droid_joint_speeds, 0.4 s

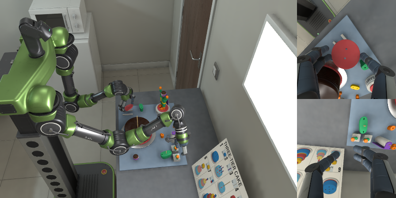R joints -7 39 85 -43 -111 -114, 673 -217 188, 5 1 -100, -20 98 0, 34, tips 0 -26 145, 12 25 147, -12 25 147. L joints -9 -12 134 -32 -96 -136, 399 227 74, 0 0 -100, 70 71 0, 72, tips 0 43 146, 12 -50 146, -12 -44 147. Torso joints 659. Base. Camera 435 -959 1370, 6 69 -72, 100 -9 0

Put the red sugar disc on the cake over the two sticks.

[0.00, 0.00, 0.00, 0.00, 0.00, 0.00, 0.73, 0.000, 0.000, 0.000, 0.000, 0.000, 0.000, 0.000, 0.000, 0.000, -0.34, 0.50, 0.12, -0.14, -0.51, -0.25, 0.45, 0.000, 0.000, 0.000, 0.000, 0.000, 0.000, 0.000, 0.000, 0.000, 0.000, 0.000, 0.000, 0.000]
